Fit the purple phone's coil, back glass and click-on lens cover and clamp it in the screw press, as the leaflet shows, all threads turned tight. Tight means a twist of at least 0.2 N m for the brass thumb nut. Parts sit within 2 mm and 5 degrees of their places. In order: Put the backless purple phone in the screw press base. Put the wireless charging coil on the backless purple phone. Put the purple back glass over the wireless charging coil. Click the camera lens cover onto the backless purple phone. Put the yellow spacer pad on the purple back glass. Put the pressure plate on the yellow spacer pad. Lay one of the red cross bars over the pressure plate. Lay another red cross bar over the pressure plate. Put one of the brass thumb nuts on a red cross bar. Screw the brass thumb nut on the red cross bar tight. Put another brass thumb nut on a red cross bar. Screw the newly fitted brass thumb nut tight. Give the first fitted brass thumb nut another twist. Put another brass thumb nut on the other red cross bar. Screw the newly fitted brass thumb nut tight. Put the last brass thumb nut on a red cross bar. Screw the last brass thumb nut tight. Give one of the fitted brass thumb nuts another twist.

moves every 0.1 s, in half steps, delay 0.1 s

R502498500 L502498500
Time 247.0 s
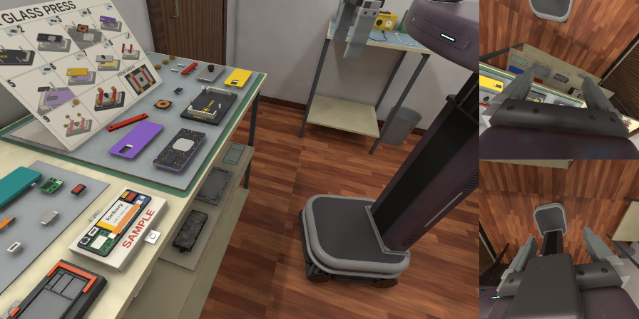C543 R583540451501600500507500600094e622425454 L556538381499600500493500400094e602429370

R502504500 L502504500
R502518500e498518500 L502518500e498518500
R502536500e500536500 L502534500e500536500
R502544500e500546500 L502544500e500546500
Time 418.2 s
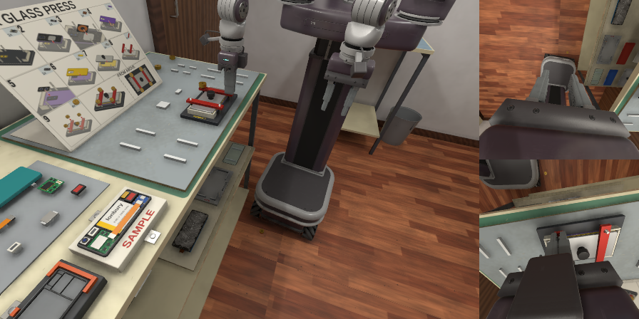C543 R498590427500600500450500413006e515468447 L566578384499600501410499544040e593461409

R502498501499622497500
R502498501498622499500
R501498503498618499500
R502498501500590500500
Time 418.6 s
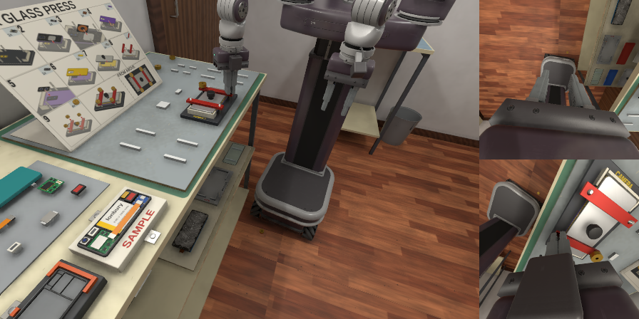C543 R498590427500600500404500473006e515468447 L566578384499600500410499544040e593461409

R502498501500558500500
R502498501500542500500
R502498501498540499500
R502498501500540500500
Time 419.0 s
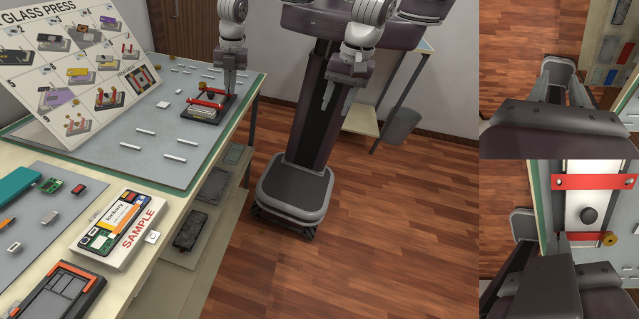C543 R498590427500600500402500521006e515467447 L566578384499600500410499544040e593461409

R502498501500546500500
R502498501500574500500
R502498501498604499500
R502498501498618499500
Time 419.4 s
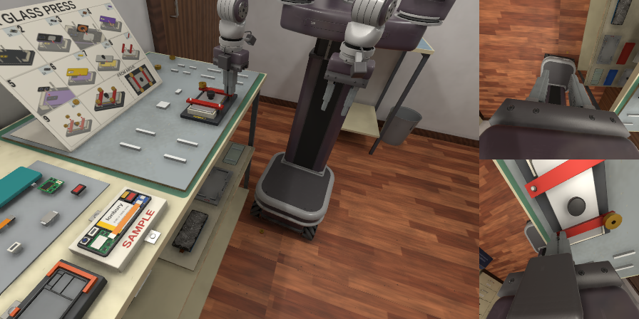C543 R498590427500600500427500568006e514467447 L566578384499600500410499544040e593461409

R501498503500616500500
R502498501500590500500
R502498501498560499500
R502498501498544499500
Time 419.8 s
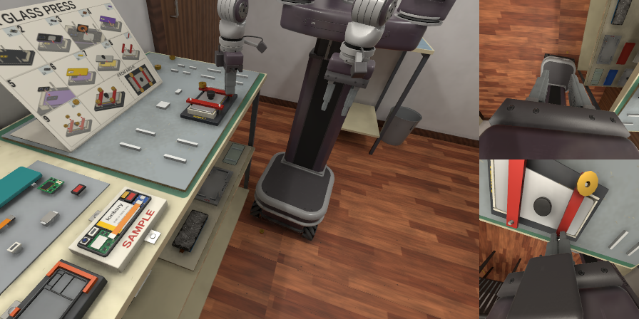C543 R498590427500600500484500599006e514467447 L566578384499600500410499544040e593461409

R502498501500540500500
R502498501500540500500
R502498501500544500500
R502498501500572500500e504504506 Le498500499
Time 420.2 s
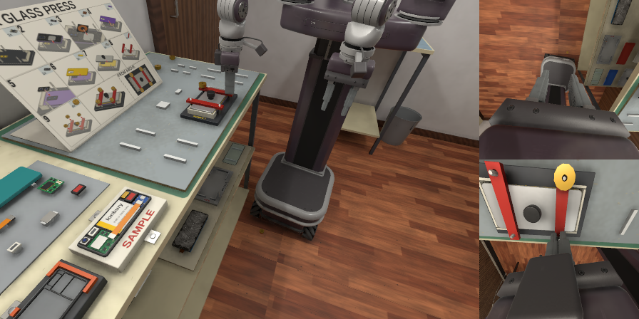C543 R498590427500600501515499599006e514467447 L566578384499600500410499544040e593461409

R504498501498598499500
R504498501497586501500
R502498501500558500500
R502498501500544500500
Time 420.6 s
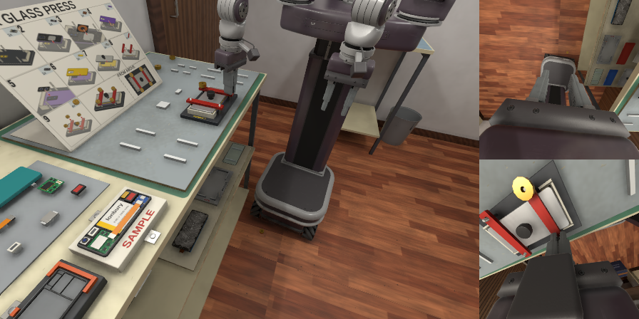C543 R498590427500600501567499575006e515468448 L566578384499600500410499544040e593461409

R502498501498542499500
R502498501498542499500
R501498503500546500500
R501498503500572500500
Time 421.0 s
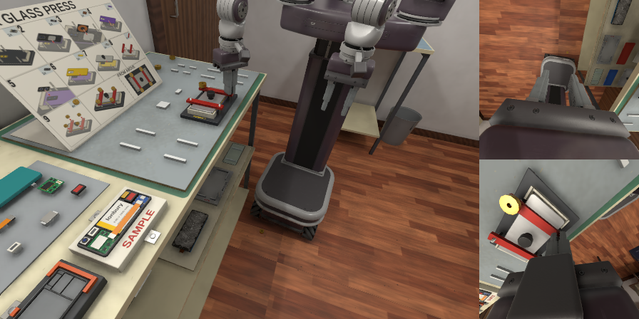C543 R498590427501600500584499554005e515468448 L566578384499600500410499544040e593461409

R502498501500602500500
R502498501500618500500
R502498501500614500500
R502498501500572500500
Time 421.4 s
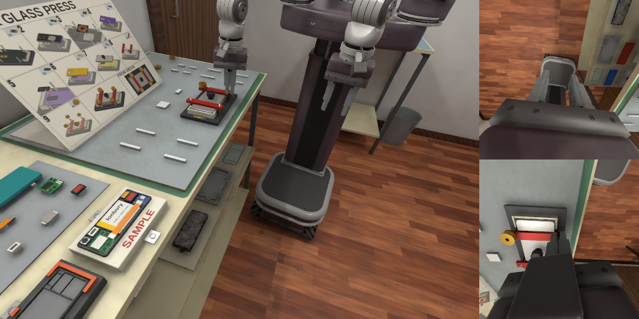C543 R498590427501600500596500473006e515468448 L566578384499600500410499544040e593461409

hold
hold
hold
R502498501499500502531
hold
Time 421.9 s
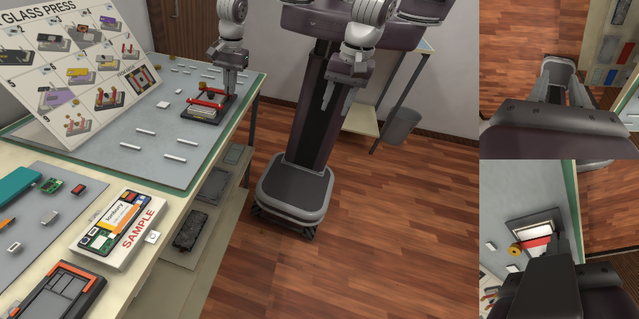C543 R498590427501600501593500462005e515468447 L566578384499600500410499544040e593461409

hold
hold
hold
hold
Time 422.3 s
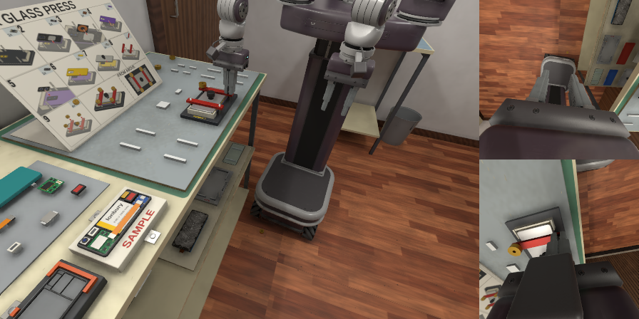C543 R498590427500600500592500462013e515468447 L566578384499600500410499544040e593461409

hold
hold
R501498503500474500500
R501498503500428500500
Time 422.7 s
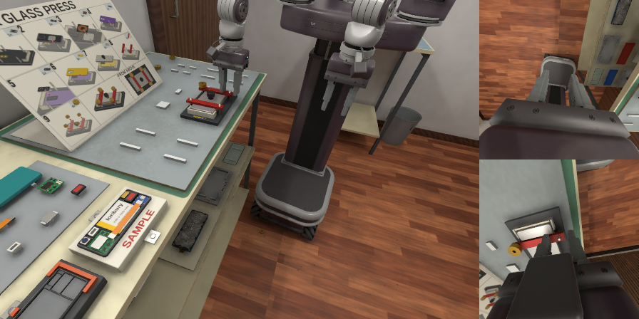C543 R498590427500600500593500462036e515468447 L566578384499600500410499544040e593461409

R502498501500394500500
R502498501500384500500
R504498501502382501500
R504498501501384503500
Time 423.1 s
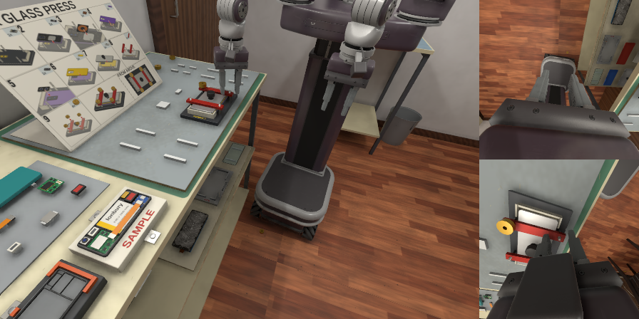C543 R498590427500600500592500538036e515468447 L566578384499600500410499544040e593461409

R502498501500410500464
R502498501500456500500
R501498503500488500500
hold
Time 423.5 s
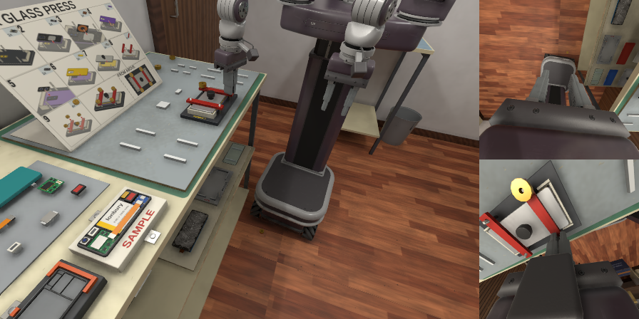C543 R498590427500600500561500579005e515468447 L566578384499600500410499544040e593461409

R501498503500518500500
R502498501500552500500
R502498501498576499500
R502498501498584499500
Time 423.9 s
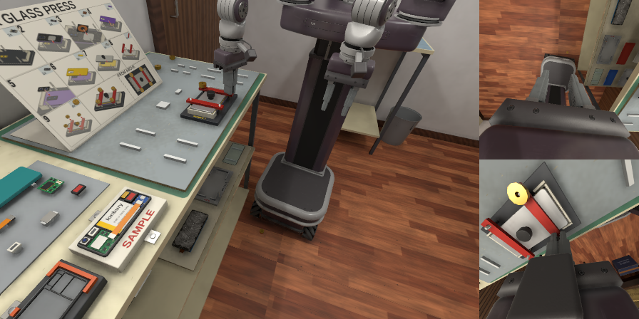C543 R498590427500600501578499563006e515468447 L566578384499600500410499544040e593461409

R501498503500568500500
R501498503500534500500
hold
hold
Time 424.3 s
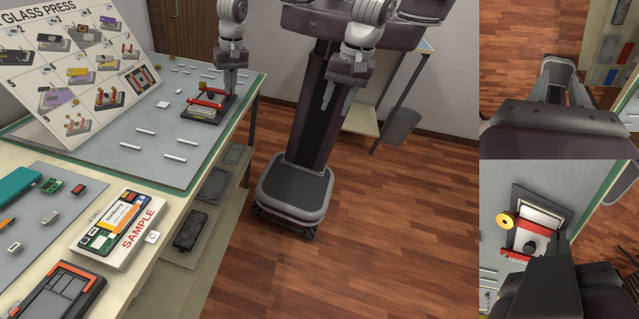C543 R498590427501600500596499529005e515468447 L566578384499600501410499544040e593461409

R502498501500518500500
R502498501500534500500
R502498501500528500500
hold
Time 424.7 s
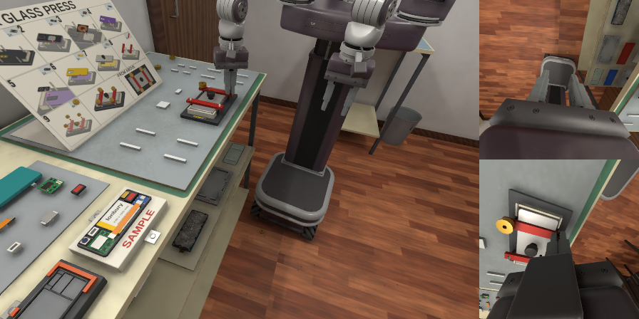C543 R498590427501600500599499516005e515468447 L566578384499600500410499544040e593461409

hold
R502498501499520502500
R502498501499536502500
R502498501500526500500
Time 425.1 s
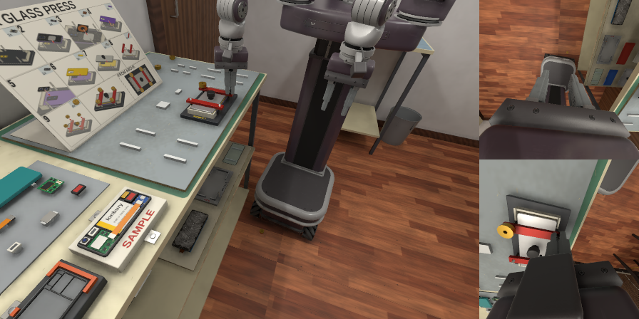C543 R498590427500600500600500502005e515468447 L566578384499600500410499544040e593461409

hold
hold
R502498501500456500531
R502498501500410500500
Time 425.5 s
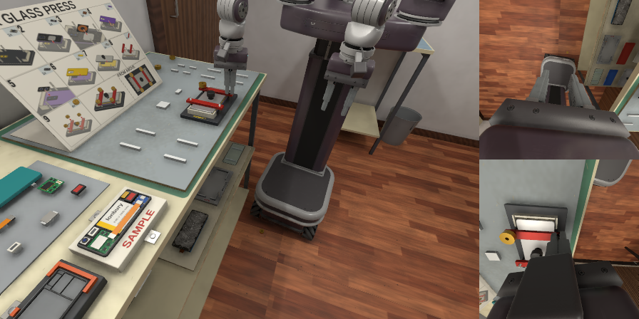C543 R498590427500600500600500498010e515468447 L566578384499600500410499544040e593461409

R502498501499390502500
R501498503499390502500
R501498503502390501500
R502498501502390501500
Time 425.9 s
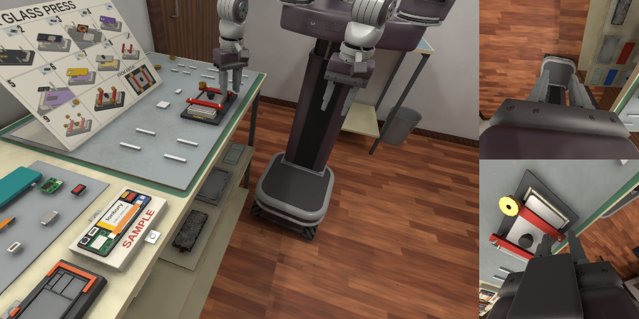C543 R498590427500600500571500570036e515468447 L566578384499600500410499544040e593461409

R502498501500390500500
R502498501500388500500
R502498501499390502500
R502498501501390503500
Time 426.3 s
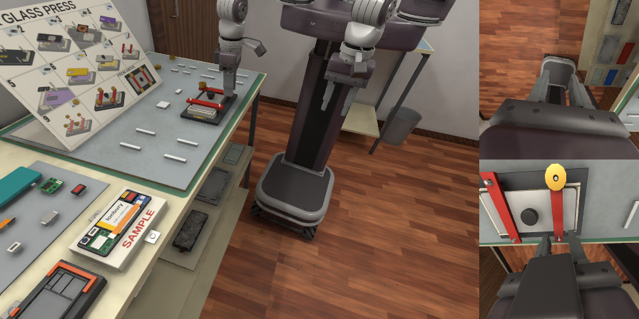C543 R498590427500600500497500600036e515467447 L566578384499600500410499544040e593461409

R504498501502388501500
R502500501502404501464
R501500503500476500500
R501498503498556499500
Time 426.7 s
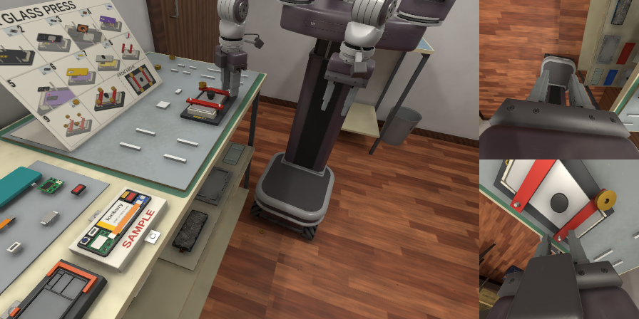C543 R498591427500600500433500575013e515468447 L566578384499600500410499544040e593461409

R503498503498594499500
R502498501500602500500
R502498501500604500500
R502498501498602499500
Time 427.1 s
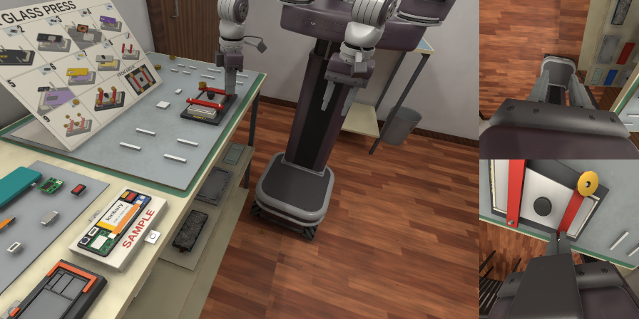C543 R498591427500600501493499600006e515468447 L566578384499600500410499544040e593461409

R504498501498604499500
R502498501498604499500
R502498501498602499500
R502498501498600499500
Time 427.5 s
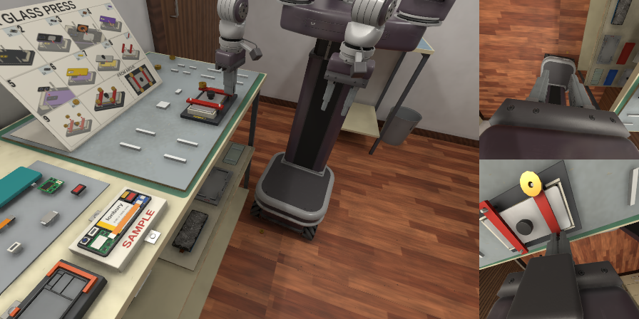C543 R498591427500600501557500582006e515468447 L566578384499600500410499544040e593461409

R502498501498602499500
R502498501500596500500
R502498501500562500500
hold
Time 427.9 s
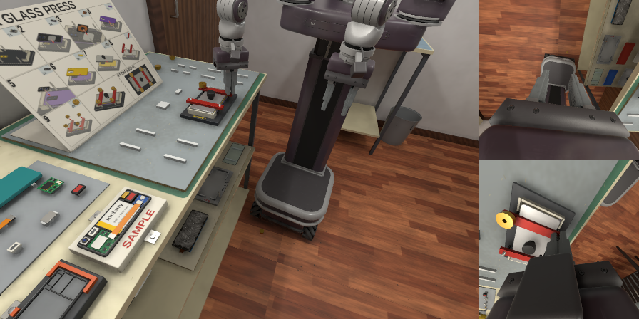C543 R498591427501600501598499518006e514468447 L566578384499600500410499544040e593461409

hold
hold
R502498501499458502531
R502498501499416502500
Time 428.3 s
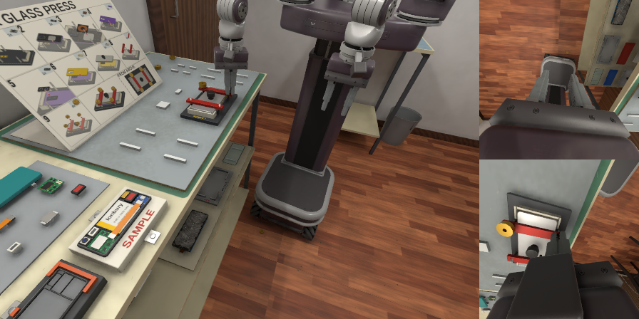C543 R498591427501600500599499513005e514468447 L566578384499600500410499544040e593461409

R501498503502398501500
R501498503502400501500
R502498501500398500500
R504498501500398500500
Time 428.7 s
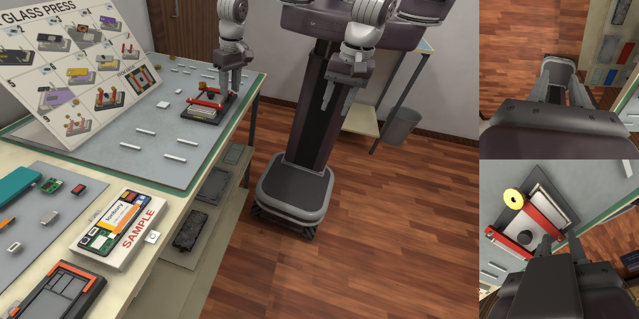C543 R498591427500600500562500579036e514467447 L566578384499600500410499544040e593461409

R504498501500398500500
R502498501499398502500
R501498503501400503500
R501498503502398501500
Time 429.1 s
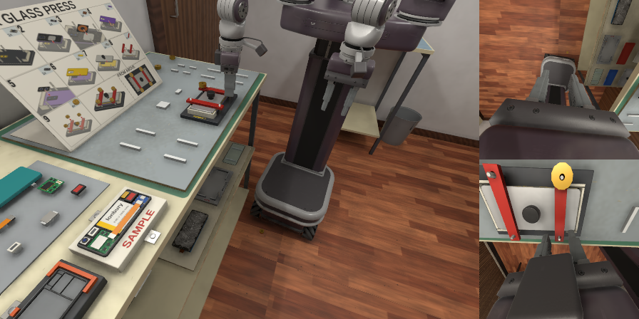C543 R498591427500600500500500600036e514467447 L566578384499600500410499544040e593461409

R502498501502398501500
R502498501500412500464
R502498501500482500500
R502498501500556500500
